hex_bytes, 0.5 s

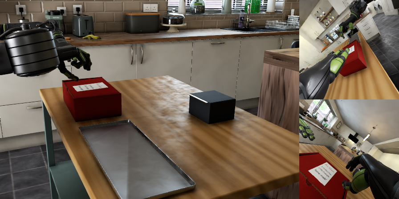R -228 244 1037, 46 79 40, 60 -61 52, 36, tips 15 21 125, 24 73 125, 7 72 126, -10 40 66, -21 40 59. L -352 294 1302, 18 95 -26, -56 31 77, 30, tips 55 -104 74, 27 -143 97, 4 -154 102, -18 -145 98, -40 -123 85. Base. Camera 403, 0 31 95, 100 -1 0

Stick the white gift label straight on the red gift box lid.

done
